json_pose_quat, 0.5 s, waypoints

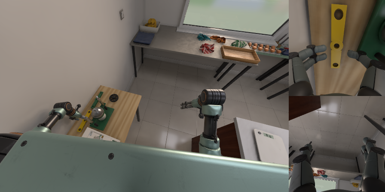R 436 -283 264, 27 -11 -96, 1 99 -12, 126, tips 0 -75 146, 12 74 147, -12 74 147. L 325 563 41, 0 -1 -100, -7 -100 1, 47, tips 0 33 130, 12 -31 130, -12 -31 130. Base. Camera 121 10 843, 53 6 -85, 12 -99 0
{"right": {"position": [0.436, -0.283, 0.264], "rotation": [0.138, -0.002, 0.989, -0.058], "gripper": 0.126, "thumb": [0.000, -0.075, 0.146], "index": [0.012, 0.074, 0.147], "middle": [-0.012, 0.074, 0.147]}, "left": {"position": [0.325, 0.563, 0.041], "rotation": [0.003, 0.999, -0.034, 0.000], "gripper": 0.047, "thumb": [0.000, 0.033, 0.130], "index": [0.012, -0.031, 0.130], "middle": [-0.012, -0.031, 0.130]}, "base": [0.000, 0.000, 0.000]}

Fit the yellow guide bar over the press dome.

{"left": {"position": [0.325, 0.565, 0.000], "rotation": [-0.003, 0.999, -0.038, 0.000], "gripper": 0.048}}
